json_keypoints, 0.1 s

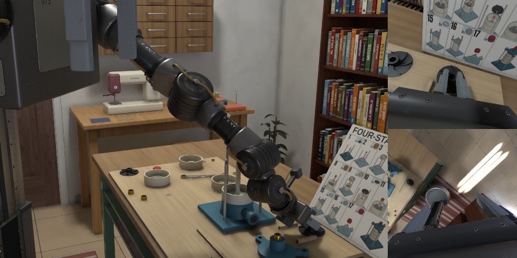R 425 -435 536, 0 0 -100, 0 -100 0, 110. L 701 220 35, 57 51 -64, 67 -75 0, 19. Base. Camera 622 -880 579, -21 94 -26, 98 22 0
{"right": {"points": [425.1, -434.9, 656.5, 425.1, -369.8, 536.5, 425.1, -499.8, 536.4]}, "left": {"points": [631.7, 159.1, 111.4, 713.5, 205.8, 34.6, 687.5, 235.0, 34.5]}, "base": [0.0, 0.0, 0.000]}

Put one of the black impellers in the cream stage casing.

{"right": {"points": [425.0, -434.6, 656.5, 425.2, -369.5, 536.6, 425.2, -499.5, 536.5]}, "left": {"points": [632.8, 158.0, 122.4, 714.0, 205.4, 45.6, 689.4, 233.0, 45.5]}, "base": [-0.1, 0.0, 0.000]}
